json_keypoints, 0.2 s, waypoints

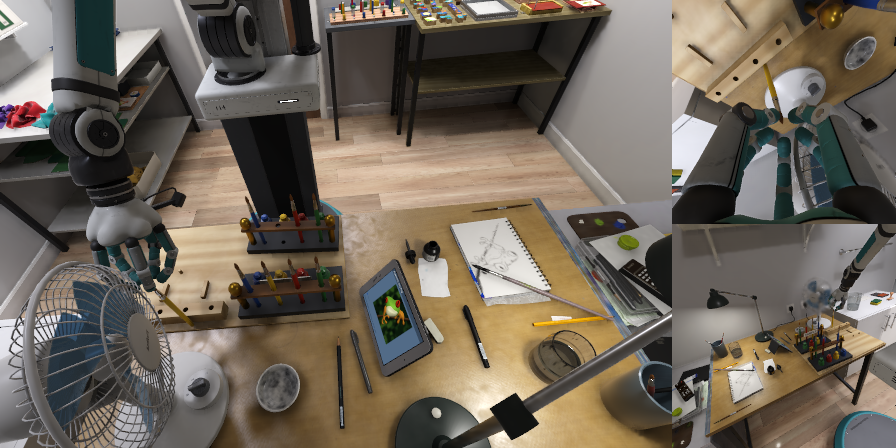R 658 -111 208, 43 0 -90, 91 0 43, 28, tips 0 -22 147, 21 -7 146, 13 18 146, -13 18 146, -21 -6 146. Base. Camera 964 244 668, -65 -2 -76, 6 100 -7
{"arm": {"points": [606.6, -110.6, 316.8, 635.8, -111.0, 198.0, 679.5, -111.0, 218.5], "thumb": [0.0, -21.8, 147.1], "index": [20.8, -7.0, 146.2], "middle": [13.2, 18.1, 146.0], "ring": [-12.9, 18.0, 146.1], "little": [-20.7, -6.5, 146.4]}, "base": [0.0, 0.0, 0.000]}

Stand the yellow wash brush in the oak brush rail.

{"arm": {"points": [606.3, -111.1, 293.9, 635.5, -111.5, 175.0, 679.4, -111.5, 195.7], "thumb": [0.0, -21.9, 147.1], "index": [21.6, -7.3, 146.3], "middle": [13.2, 17.9, 146.1], "ring": [-13.2, 18.3, 146.4], "little": [-20.6, -6.3, 146.5]}, "base": [-0.2, -0.1, 0.000]}
